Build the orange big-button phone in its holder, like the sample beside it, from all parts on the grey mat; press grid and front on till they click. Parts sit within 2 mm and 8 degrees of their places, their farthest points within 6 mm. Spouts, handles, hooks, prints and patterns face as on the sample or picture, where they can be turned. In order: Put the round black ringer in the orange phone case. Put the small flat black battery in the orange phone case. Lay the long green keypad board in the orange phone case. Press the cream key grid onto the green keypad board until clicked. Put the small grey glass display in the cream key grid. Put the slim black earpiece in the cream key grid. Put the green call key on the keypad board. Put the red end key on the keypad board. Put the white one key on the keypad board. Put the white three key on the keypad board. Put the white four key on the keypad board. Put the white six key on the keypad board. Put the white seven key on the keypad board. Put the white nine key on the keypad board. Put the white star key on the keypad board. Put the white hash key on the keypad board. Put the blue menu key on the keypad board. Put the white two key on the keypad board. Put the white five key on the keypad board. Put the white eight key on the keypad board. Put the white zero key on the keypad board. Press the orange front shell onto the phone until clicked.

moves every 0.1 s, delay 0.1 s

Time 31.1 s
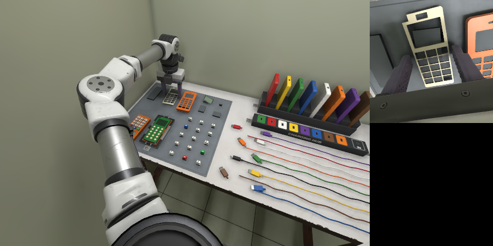C548 R484626411500600500596500473062e454563326

hold
R500500500500500500480
hold
hold
hold
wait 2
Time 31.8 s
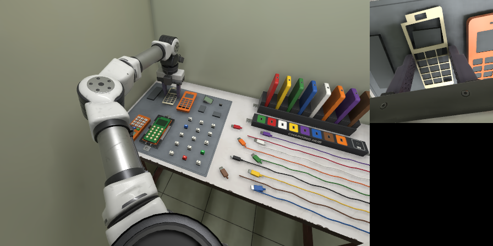C547 R484627411500600500596500473052e453563326

R500499500
R500494500
R500488497
R497483484
R493483469500501501500
R490488456501502501500
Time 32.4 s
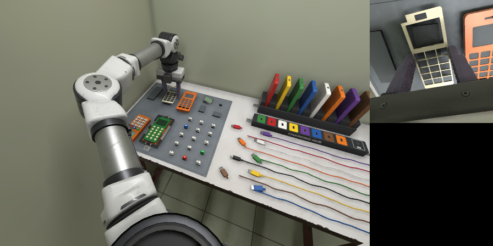C548 R483623409500600500596500473052e451560324

R489495449501503500500
R488500444500503500500
R488500444500503500500
R488500444500503500500
R488500445500503500500
